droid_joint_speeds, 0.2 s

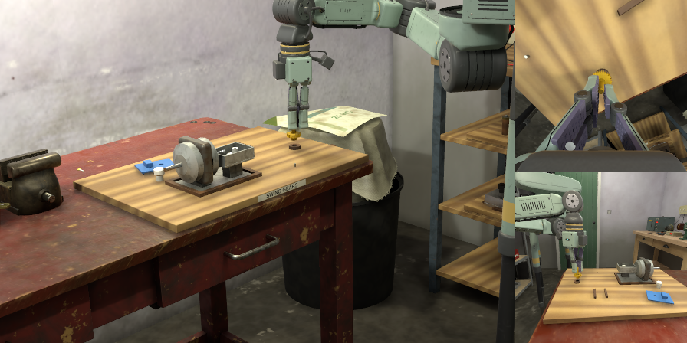R joints 60 95 -75 127 -77 98 -150, 598 27 82, 1 0 -100, 63 -77 0, 6. Torso joints 586. Base. Camera -143 1657 588, 43 -84 -33, -89 -45 -4

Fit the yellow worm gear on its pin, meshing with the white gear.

[-0.42, 0.13, 0.10, -0.22, 0.15, 0.06, -0.04, 1.00, 0.000, 0.000, 0.000, 0.00]
